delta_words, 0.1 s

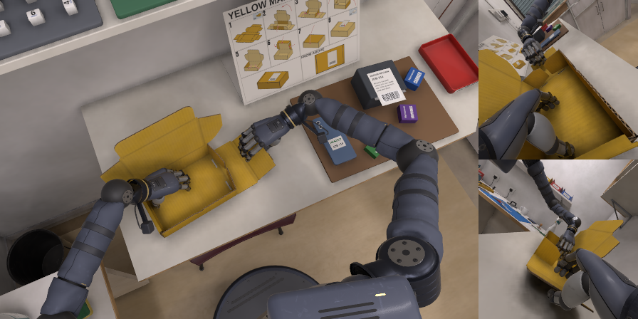R 44 1053 410, -46 84 -28, -72 -54 -44, 34, tips 14 22 124, 21 71 125, 4 71 125, -12 72 122, -27 74 109. L -190 1068 290, 0 100 2, -83 1 -55, 82, tips 15 2 125, 21 -96 126, 4 -94 125, -13 -97 122, -28 -97 106. Base. Camera 1945, 0 94 35, 100 0 0

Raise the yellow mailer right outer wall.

R left 29 down 1 near 14 tipnear 1 tipleft 1 open 1t500500500i500500500m500500500l500500500 L left 1 down 16 near 2 tipnear 2 tipleft 1 open 5t500500500i500500500m498489502l500500500 B500500500
